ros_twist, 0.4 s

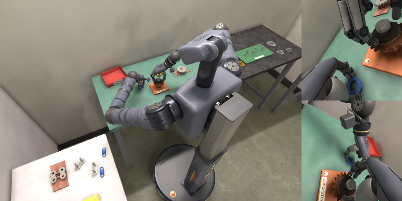R 478 -86 86, 0 0 -100, 64 77 0, 50, tips 15 14 124, 24 79 125, 6 80 125, -10 40 66, -22 39 60. L 562 18 14, 0 0 -100, -65 76 0, 40, tips 15 -17 124, 24 -71 125, 7 -73 125, -10 -43 56, -22 -42 51. Base. Camera -281 502 1031, 52 -35 -78, -58 -81 -3

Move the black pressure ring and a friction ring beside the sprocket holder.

right_twist: {linear: {x: 0.001, y: 0.000, z: -0.014}, angular: {x: 0.00, y: 0.00, z: 0.00}}
right_gripper: {position: 0.030}
right_thumb: {thumb_x: 0.000, thumb_y: 0.003, thumb_z: 0.000}
right_index: {index_x: -0.003, index_y: -0.007, index_z: 0.000}
right_middle: {middle_x: 0.000, middle_y: -0.009, middle_z: 0.000}
right_ring: {ring_x: 0.000, ring_y: 0.000, ring_z: 0.000}
right_little: {little_x: 0.000, little_y: 0.000, little_z: 0.000}
left_twist: {linear: {x: 0.000, y: 0.000, z: 0.000}, angular: {x: 0.00, y: 0.00, z: 0.00}}
left_gripper: {position: 0.049}
left_thumb: {thumb_x: 0.000, thumb_y: 0.019, thumb_z: 0.000}
left_index: {index_x: 0.001, index_y: -0.017, index_z: 0.000}
left_middle: {middle_x: 0.000, middle_y: -0.017, middle_z: -0.001}
left_ring: {ring_x: 0.000, ring_y: 0.000, ring_z: 0.000}
left_little: {little_x: 0.000, little_y: 0.000, little_z: 0.000}
cmd_vel: {linear: {x: 0.000, y: 0.000}, angular: {z: 0.000}}
